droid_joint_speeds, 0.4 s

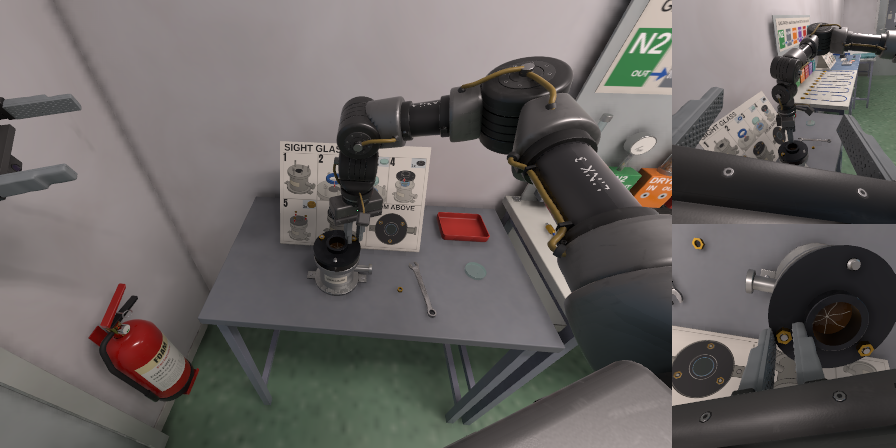R joints 103 26 -113 90 -73 12 154, 569 -233 140, 0 0 -100, 1 100 0, 18. L joints 65 41 -23 92 -63 41 -131, 554 181 476, 0 -100 4, -94 -1 -34, 110. Torso joints 753. Base. Camera 128 -28 635, 69 -25 -68, -34 -94 0

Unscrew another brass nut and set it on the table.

[0.00, 0.00, 0.00, 0.00, 0.00, 0.00, 0.01, 0.91, 0.00, 0.00, 0.00, 0.00, 0.00, 0.00, 0.00, 0.00, 0.000, 0.000, 0.000, 0.000]
